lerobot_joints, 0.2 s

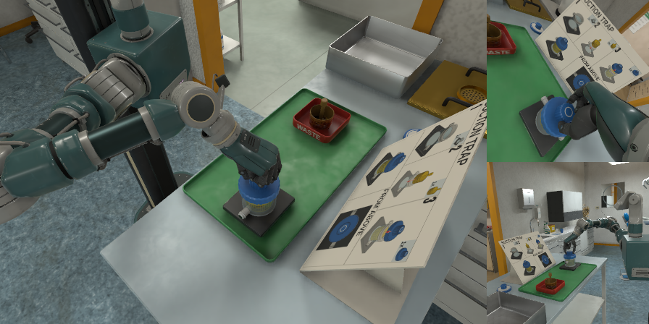R joints 138 67 -119 126 -93 66 -134, 465 -185 121, 0 0 -100, 97 24 0, 21, tips 15 22 124, 15 73 126, 6 44 71, -10 40 64, -21 39 58. Torso joints 551. Camera 630 -553 662, -30 56 -77, 90 44 -4
{"j1.pos": 137.6, "j2.pos": 67.4, "j3.pos": -118.8, "j4.pos": 126.4, "j5.pos": -93.2, "j6.pos": 65.6, "j7.pos": -133.6, "grip.pos": 22, "thumb_x.pos": 14.5, "thumb_y.pos": 22.1, "thumb_z.pos": 124.0, "index_x.pos": 15.2, "index_y.pos": 72.5, "index_z.pos": 125.6, "middle_x.pos": 6.4, "middle_y.pos": 43.6, "middle_z.pos": 71.4, "ring_x.pos": -9.6, "ring_y.pos": 39.8, "ring_z.pos": 63.7, "little_x.pos": -21.2, "little_y.pos": 39.2, "little_z.pos": 57.8, "t1.pos": 551.3}

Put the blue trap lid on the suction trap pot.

{"j1.pos": 136.8, "j2.pos": 59.9, "j3.pos": -117.5, "j4.pos": 128.5, "j5.pos": -100.2, "j6.pos": 79.2, "j7.pos": -100.5, "grip.pos": 6, "thumb_x.pos": 16.7, "thumb_y.pos": 39.1, "thumb_z.pos": 120.1, "index_x.pos": 17.3, "index_y.pos": 53.6, "index_z.pos": 120.6, "middle_x.pos": 6.4, "middle_y.pos": 43.6, "middle_z.pos": 68.5, "ring_x.pos": -9.7, "ring_y.pos": 39.8, "ring_z.pos": 60.8, "little_x.pos": -20.1, "little_y.pos": 39.7, "little_z.pos": 55.3, "t1.pos": 550.5}
